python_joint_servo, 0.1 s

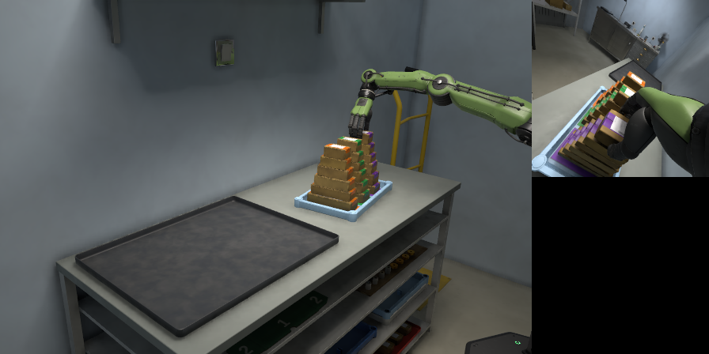R joints -48 114 25 92 84, 403 -644 986, -1 3 -100, 77 63 2, 52, tips 14 12 124, 21 79 125, 4 79 124, -12 79 122. Torso joints 564. Base. Camera 1316 891 1438, -30 -89 -34, -95 32 2
arm.servo_j([-0.846, 1.985, 0.429, 1.604, 1.468])
arm.gripper.move(0.052)
arm.move_thumb(0.014, 0.012, 0.124)
arm.move_index(0.021, 0.079, 0.125)
arm.move_middle(0.004, 0.079, 0.124)
arm.move_ring(-0.012, 0.079, 0.122)
torso.move(0.564)
base.move(0.000, 0.000, 0.000)

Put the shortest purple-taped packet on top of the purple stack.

arm.servo_j([-0.833, 2.009, 0.376, 1.664, 1.494])
arm.gripper.move(0.082)
arm.move_thumb(0.014, -0.006, 0.124)
arm.move_index(0.021, 0.098, 0.125)
arm.move_middle(0.004, 0.098, 0.125)
arm.move_ring(-0.012, 0.099, 0.122)
